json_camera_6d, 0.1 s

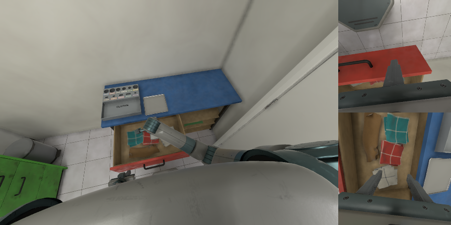R -97 128 844, -5 24 97, -13 -96 23, 81. L -263 394 782, -9 13 99, -98 18 -11, 0. Base. Head -12 58. Camera 1608, 0 -53 -85
{"right": {"position": [-0.097, 0.128, 0.844], "rotation": [-0.990, 0.116, -0.077, -0.131, -0.964, 0.232], "gripper": 0.081}, "left": {"position": [-0.263, 0.394, 0.782], "rotation": [0.189, 0.976, -0.109, -0.978, 0.177, -0.111], "gripper": 0.000}, "base": [0.000, 0.000, 0.000], "head": [-0.210, 1.014]}

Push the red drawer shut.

{"right": {"position": [-0.067, 0.103, 0.822], "rotation": [-0.989, 0.127, -0.082, -0.140, -0.974, 0.176], "gripper": 0.085}, "left": {"position": [-0.263, 0.394, 0.782], "rotation": [0.189, 0.976, -0.109, -0.978, 0.177, -0.111], "gripper": 0.000}, "base": [0.000, 0.000, 0.000], "head": [-0.210, 1.014]}
